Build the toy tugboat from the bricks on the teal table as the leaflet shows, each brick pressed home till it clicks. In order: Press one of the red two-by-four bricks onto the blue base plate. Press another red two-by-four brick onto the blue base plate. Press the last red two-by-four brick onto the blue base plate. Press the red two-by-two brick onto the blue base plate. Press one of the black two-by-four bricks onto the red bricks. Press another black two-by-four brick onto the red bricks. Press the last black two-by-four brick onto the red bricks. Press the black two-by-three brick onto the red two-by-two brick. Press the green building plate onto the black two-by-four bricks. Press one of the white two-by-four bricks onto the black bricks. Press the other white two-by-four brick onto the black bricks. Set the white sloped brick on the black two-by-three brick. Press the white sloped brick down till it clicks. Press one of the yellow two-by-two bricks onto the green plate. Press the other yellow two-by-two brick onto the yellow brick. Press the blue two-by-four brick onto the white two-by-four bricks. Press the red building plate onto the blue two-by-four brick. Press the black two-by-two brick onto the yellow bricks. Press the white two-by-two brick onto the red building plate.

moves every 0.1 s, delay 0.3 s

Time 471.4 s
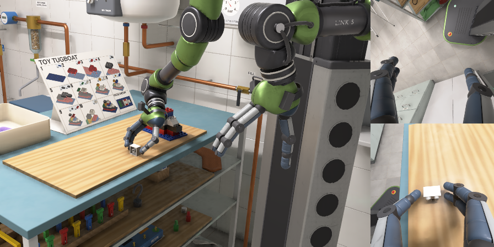C519 R466623544457571445422500562045t500468645i512530647m488531647e513522537 L536570416473596492592528526126t500575645i512426647m488426647e615496440

Rt500505500i500494500m500495500
Rt500505500i500494500m500495500
Rt500505500i500494500m500495500
Rt500502500i500497500m500495500
Ri500498499m500499500
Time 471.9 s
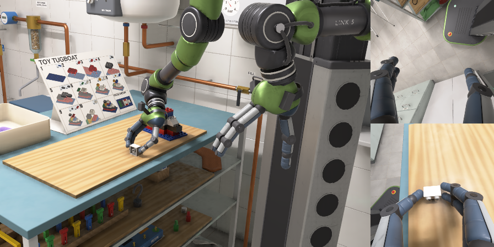C519 R466623544457572445422500562031t500475645i512523647m488524647e513522538 L536570416473596492592528526126t500575645i512426647m488426647e615496440

Rt500505498i500495498m500497499
Rt500508497i500493497m500495498
Rt500510497i500492498m500493498
hold
hold
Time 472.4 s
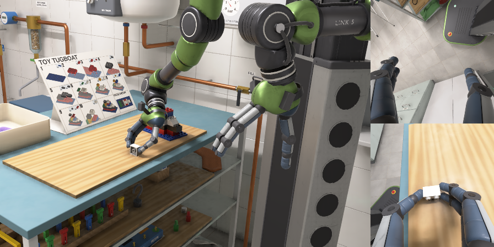C519 R466623544457572445422500562028t500477645i512521647m488522647e513522538 L536570416473596492592528526126t500575645i512426647m488426647e615496440

R500495500t500508498
R500489500
R500483499502498499500
R500479498504495498500
R498482497509488494500
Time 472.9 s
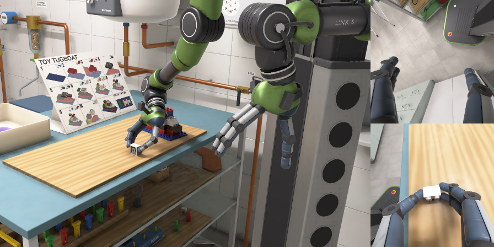C519 R466622544457572445422500562027t500477645i512521647m488522647e514522537 L536570416473596492592528526126t500575645i512426647m488426647e615496440

R498487496515480491500
R497493495521473490500
R497496494525469490500
R496498494527466492500
R497498494529465495500
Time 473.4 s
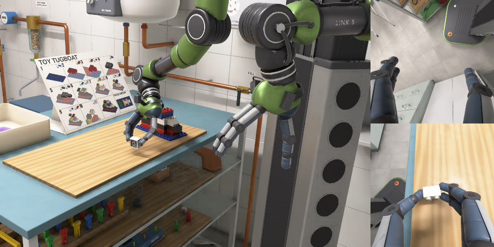C519 R466616543474582450411500546027t500477645i512521647m488522647e518523531 L536570416473596492592528526126t500575645i512426647m488426647e615496440

R498499493529465498500
R499499493529465501500
R499499493528465504500
R500500493527465506500
R500500493526464509500
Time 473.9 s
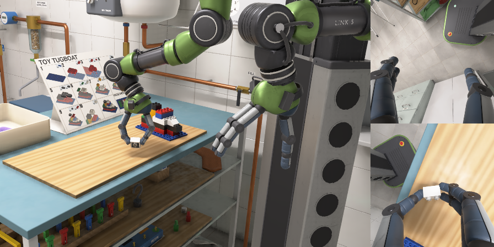C519 R465616542499598481400499499027t500477645i512521647m488522647e521523527 L536570416473596492592528526126t500575645i512426647m488426647e615496440

R500500494525464512500
R501500494523463514500
R501501494522463516500
R502502495519463517500
R502503496517465518500
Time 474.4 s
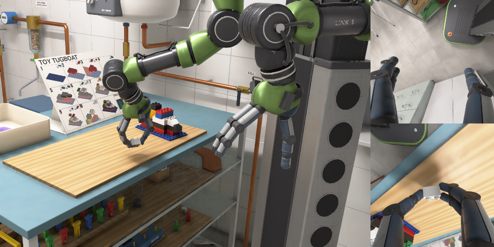C519 R465616540489598516414499450027t500477645i512521647m488522647e532522528 L536570416473596492592528526126t500575645i512426647m488426647e615496440

R502508497512471515500
R501513497508479511500
R500515498504487506500
R500515499502494503500
R500512500
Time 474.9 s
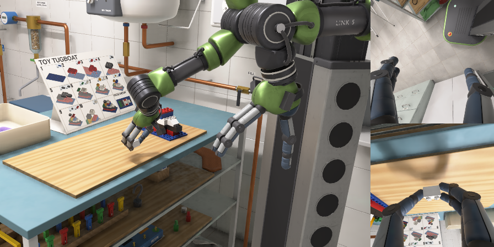C519 R465618539460587527444500417027t500477645i512521647m488522647e543520536 L536570416473596492592528526126t500575645i512426647m488426647e615496440

R500509500
R500507500
R500505500
R500503500
Rt500506498i500494498m500495498
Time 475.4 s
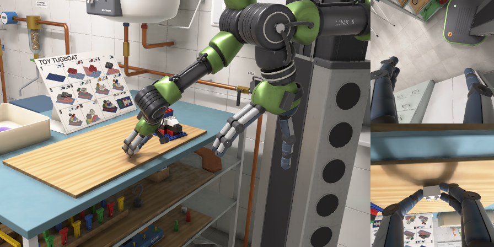C519 R465623538456586526449500414027t500477645i512521647m488522647e541520536 L536570416473596492592528526126t500575645i512426647m488426647e615496440

R500501500t500502500i500498500m500498500
Rt500499500i500501500m500501500
Rt500498500i500502500m500502500
Rt500497500i500504500m500504500
Rt500496500i500505500m500505500
